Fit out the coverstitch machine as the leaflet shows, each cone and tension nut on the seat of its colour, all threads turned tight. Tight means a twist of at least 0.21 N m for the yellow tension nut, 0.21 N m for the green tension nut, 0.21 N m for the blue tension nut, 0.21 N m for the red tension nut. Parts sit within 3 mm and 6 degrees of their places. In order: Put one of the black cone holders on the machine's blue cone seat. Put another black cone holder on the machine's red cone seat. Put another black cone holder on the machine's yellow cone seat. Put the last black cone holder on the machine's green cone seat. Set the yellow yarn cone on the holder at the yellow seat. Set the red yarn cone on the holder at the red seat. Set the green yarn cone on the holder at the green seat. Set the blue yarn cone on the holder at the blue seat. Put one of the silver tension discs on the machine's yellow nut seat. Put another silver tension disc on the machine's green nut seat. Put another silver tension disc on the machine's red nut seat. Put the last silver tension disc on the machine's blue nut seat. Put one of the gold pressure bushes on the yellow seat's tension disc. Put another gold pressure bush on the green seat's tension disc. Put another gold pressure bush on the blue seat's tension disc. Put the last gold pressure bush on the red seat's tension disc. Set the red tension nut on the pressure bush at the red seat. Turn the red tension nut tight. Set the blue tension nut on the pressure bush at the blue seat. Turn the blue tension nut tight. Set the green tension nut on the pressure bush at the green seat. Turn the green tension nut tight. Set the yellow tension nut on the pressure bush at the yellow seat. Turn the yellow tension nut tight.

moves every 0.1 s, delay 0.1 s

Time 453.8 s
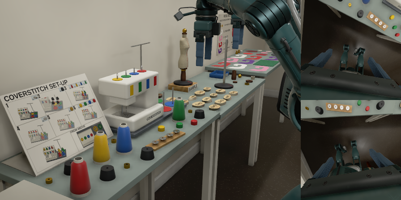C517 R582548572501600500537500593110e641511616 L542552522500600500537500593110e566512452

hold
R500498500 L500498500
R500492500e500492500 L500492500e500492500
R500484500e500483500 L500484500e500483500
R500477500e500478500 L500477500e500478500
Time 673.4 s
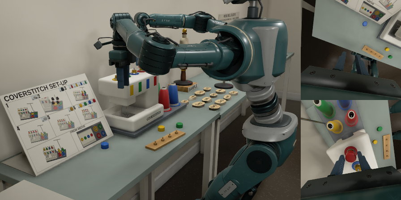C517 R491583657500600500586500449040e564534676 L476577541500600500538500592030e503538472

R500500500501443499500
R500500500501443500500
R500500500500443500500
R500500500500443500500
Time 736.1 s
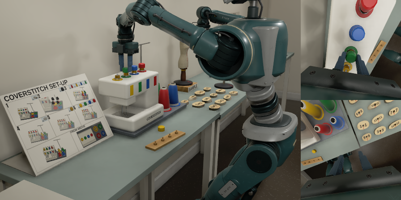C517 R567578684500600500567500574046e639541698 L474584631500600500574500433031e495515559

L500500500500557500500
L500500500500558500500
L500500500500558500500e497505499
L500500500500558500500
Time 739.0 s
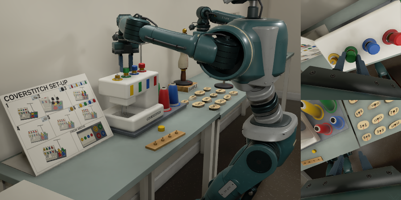C517 R567578684500600500567500574046e639541698 L474584630500600500593500537031e489530556

L500499501500499500509
hold
hold
L501501500500496500500
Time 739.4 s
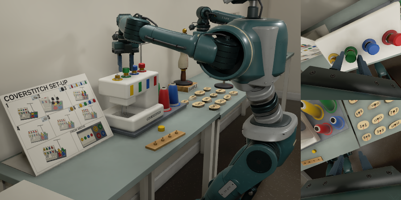C517 R567578684500600500567500574046e639541698 L473584631500600500593500537040e489530557

L501500500500477500500
L500500500500457500500
L500500500500446500500
L500501500500443500500
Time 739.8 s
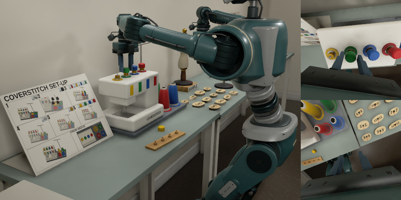C517 R567578684500600500567500574046e639541698 L474584631500600500570500572040e489530557

L500500500500443500500
L500500500500442500500e502493501
L500500500500442500500
L500500500500443500500
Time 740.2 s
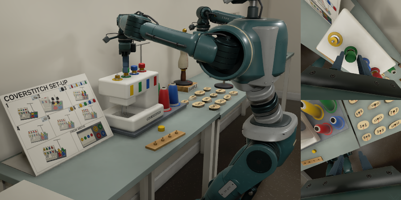C517 R567578684500600500567500574046e639541698 L474584631500600500484500599040e490527557

L500500500500443500500
L500500500500443500500
L500500500500443501500
L499500500500443501500
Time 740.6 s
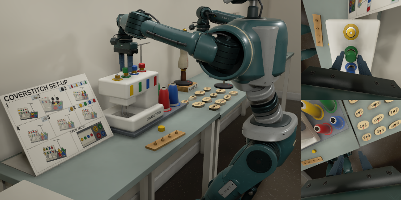C517 R567578684500600500567500574046e639541698 L474584631500600500417500555040e490526557

L500499500501442500500e503491500
L500500499501443500500
L500500500500443500500
L500500500500443500500
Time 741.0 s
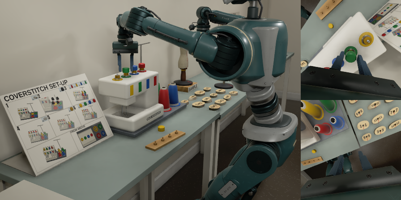C517 R567578684500600500567500574046e639541698 L474584631500600500401500486040e491523557

L500500500500443500500
L500500500500443500500
L500500500500443500500
L500500500500442500500
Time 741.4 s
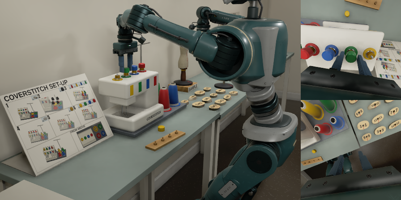C517 R567578684500600500567500574046e639541698 L474584631500600500452500412040e492520558

L500500499500442500500
L500500499500443500500e505490503
L500500500500443500500
L500499501500443500500
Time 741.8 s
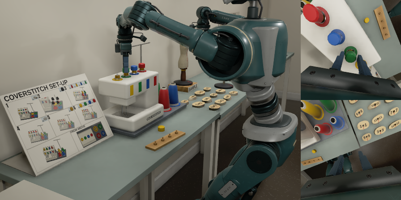C517 R567578684500600500567500574046e639541698 L474584631500600500522500403040e493518558

L500500500500443500500
L499500500500442500500
L500500499500442500500
L500500500500447500500
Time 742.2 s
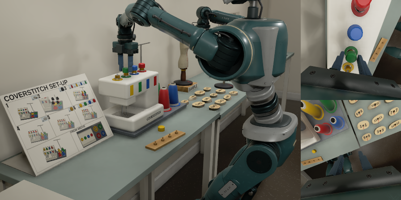C517 R567578684500600500567500574046e639541698 L474584631500600500587500451040e496515559

L500500500500467500500
L499500500500487500500
hold
L500500500500500500460
